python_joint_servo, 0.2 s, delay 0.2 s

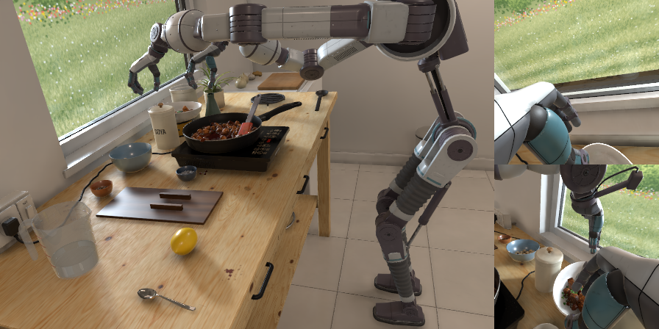R joints 76 19 -39 88 52 -75 26, 844 40 1083, -5 35 -94, 92 38 9, 43, tips 21 27 153, 30 89 154, 6 92 154. L joints 116 19 -104 49 76 -52 67, 1058 123 1092, 10 -24 -97, -92 -39 0, 43, tips 21 -27 153, 29 -90 154, 6 -90 154. Torso joints 497. Base. Camera 121 1514 1461, 32 -84 -43, -95 -31 -10
right.servo_j([1.335, 0.328, -0.680, 1.534, 0.901, -1.300, 0.460])
right.gripper.move(0.043)
right.move_thumb(0.021, 0.027, 0.153)
right.move_index(0.030, 0.089, 0.154)
right.move_middle(0.006, 0.092, 0.154)
left.servo_j([2.022, 0.325, -1.809, 0.847, 1.325, -0.913, 1.163])
left.gripper.move(0.043)
left.move_thumb(0.021, -0.027, 0.153)
left.move_index(0.029, -0.090, 0.154)
left.move_middle(0.006, -0.090, 0.154)
torso.move(0.497)
base.move(0.000, 0.000, 0.000)

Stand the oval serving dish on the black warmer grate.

right.servo_j([1.330, 0.420, -0.626, 1.737, 0.959, -1.428, 0.548])
right.gripper.move(0.042)
right.move_middle(0.006, 0.090, 0.154)
left.servo_j([2.135, 0.484, -1.813, 1.125, 1.308, -1.004, 1.254])
left.gripper.move(0.042)
left.move_thumb(0.022, -0.027, 0.153)
